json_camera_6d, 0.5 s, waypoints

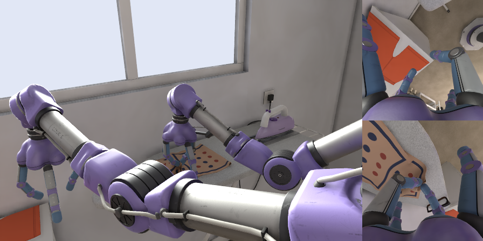R -11 167 996, -5 92 39, -86 16 -49, 0, tips 0 -14 174, 116 0 177, 0 5 171, -116 0 177. L -373 204 752, -1 91 41, 88 -18 43, 60, tips 0 40 179, 145 0 158, 0 -39 179, -145 0 158. Camera 1491, -4 -93 -36
{"right": {"position": [-0.011, 0.167, 0.996], "rotation": [0.511, 0.356, -0.782, -0.858, 0.163, -0.486], "gripper": 0.000, "thumb": [0.000, -0.014, 0.174], "index": [0.116, 0.000, 0.177], "middle": [0.000, 0.005, 0.171], "ring": [-0.116, 0.000, 0.177]}, "left": {"position": [-0.373, 0.204, 0.752], "rotation": [-0.469, -0.363, 0.805, 0.883, -0.183, 0.432], "gripper": 0.060, "thumb": [0.000, 0.040, 0.179], "index": [0.145, 0.000, 0.158], "middle": [0.000, -0.039, 0.179], "ring": [-0.145, 0.000, 0.158]}}

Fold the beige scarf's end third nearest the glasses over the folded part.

{"right": {"position": [0.091, 0.139, 1.051], "rotation": [0.500, 0.481, -0.721, -0.859, 0.165, -0.485], "gripper": 0.000, "thumb": [0.000, -0.006, 0.170], "index": [0.116, 0.000, 0.177], "middle": [0.000, -0.005, 0.165], "ring": [-0.116, 0.000, 0.177]}, "left": {"position": [-0.374, 0.204, 0.752], "rotation": [-0.469, -0.363, 0.805, 0.883, -0.182, 0.432], "gripper": 0.060, "thumb": [0.000, 0.040, 0.178], "index": [0.146, 0.000, 0.158], "middle": [0.000, -0.040, 0.179], "ring": [-0.146, 0.000, 0.158]}}
